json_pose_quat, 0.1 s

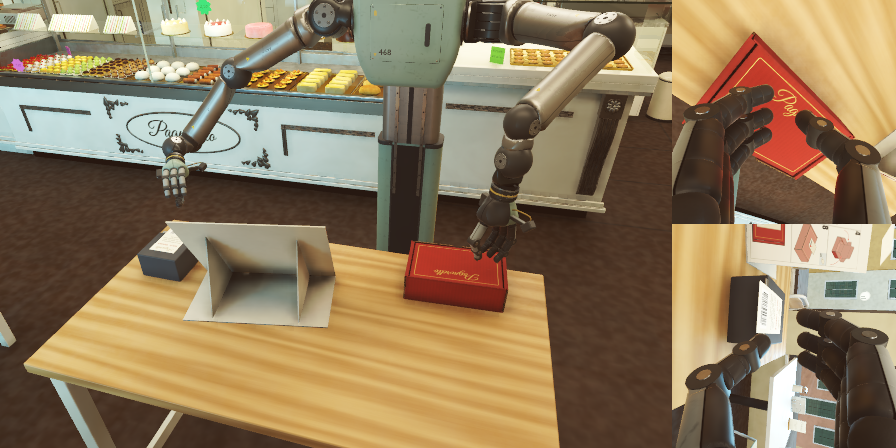R 473 -608 935, 83 49 -26, 22 14 97, 24, tips 0 -22 145, 23 20 146, 0 20 146, -23 20 147. L 567 273 955, 10 -11 -99, 67 -73 15, 20, tips 0 20 145, 23 -18 147, 0 -18 147, -23 -18 147. Base. Camera 1524 202 1642, -80 -24 -55, -27 96 -3
{"right": {"position": [0.473, -0.608, 0.935], "rotation": [0.302, 0.393, 0.690, 0.527], "gripper": 0.024, "thumb": [0.000, -0.022, 0.145], "index": [0.023, 0.020, 0.146], "middle": [0.000, 0.020, 0.146], "ring": [-0.023, 0.020, 0.147]}, "left": {"position": [0.567, 0.273, 0.955], "rotation": [0.068, 0.929, 0.362, 0.026], "gripper": 0.020, "thumb": [0.000, 0.020, 0.145], "index": [0.023, -0.018, 0.147], "middle": [0.000, -0.018, 0.147], "ring": [-0.023, -0.018, 0.147]}, "base": [0.000, 0.000, 0.000]}

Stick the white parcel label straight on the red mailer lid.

{"right": {"position": [0.474, -0.607, 0.936], "ring": [-0.023, 0.020, 0.146]}, "left": {"position": [0.567, 0.274, 0.955], "index": [0.023, -0.018, 0.146], "ring": [-0.023, -0.019, 0.147]}}
